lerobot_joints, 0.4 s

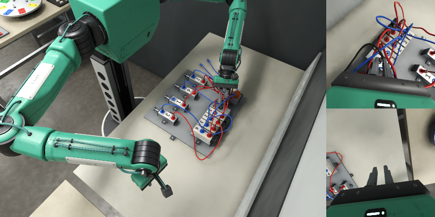R joints 90 69 -93 100 90 -86 38, 566 -440 214, 1 1 -100, -12 -99 -1, 20. L joints 81 43 -104 109 68 -40 14, 581 88 109, 28 -48 -83, -86 -52 0, 11. Torso joints 736. Base. Camera 731 -589 956, -35 45 -82, 80 60 -1
{"right_j1.pos": 89.9, "right_j2.pos": 69.0, "right_j3.pos": -93.1, "right_j4.pos": 100.2, "right_j5.pos": 89.5, "right_j6.pos": -85.7, "right_j7.pos": 38.3, "right_grip.pos": 18, "left_j1.pos": 80.7, "left_j2.pos": 43.2, "left_j3.pos": -103.5, "left_j4.pos": 109.1, "left_j5.pos": 68.5, "left_j6.pos": -40.5, "left_j7.pos": 14.3, "left_grip.pos": 10, "t1.pos": 735.9, "forward.pos": 0.0, "left.pos": 0.0, "turn_left.pos": 0.0}

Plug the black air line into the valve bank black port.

{"right_j1.pos": 89.9, "right_j2.pos": 69.0, "right_j3.pos": -93.1, "right_j4.pos": 100.1, "right_j5.pos": 89.5, "right_j6.pos": -85.7, "right_j7.pos": 38.3, "right_grip.pos": 18, "left_j1.pos": 80.7, "left_j2.pos": 43.4, "left_j3.pos": -103.6, "left_j4.pos": 108.8, "left_j5.pos": 68.7, "left_j6.pos": -40.4, "left_j7.pos": 13.9, "left_grip.pos": 0, "t1.pos": 735.8, "forward.pos": 0.0, "left.pos": 0.0, "turn_left.pos": 0.0}
